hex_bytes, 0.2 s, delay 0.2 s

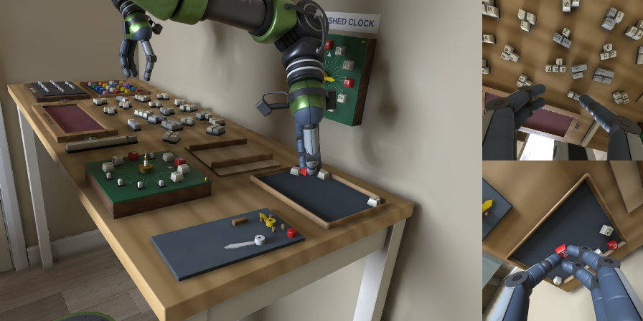R 140 246 622, 19 98 6, 6 -8 100, 1, tips 0 -10 145, 12 14 147, -12 2 144. L -268 174 1046, 1 100 0, 77 -1 -64, 50, tips 0 34 145, 12 -34 146, -12 -33 147. Base. Camera 1129, 2 37 93, 100 -6 0

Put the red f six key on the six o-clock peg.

A306D776381879CA8EFFF8008008008008008008008008008008008008008008009A2800800800800800800800800800800800800
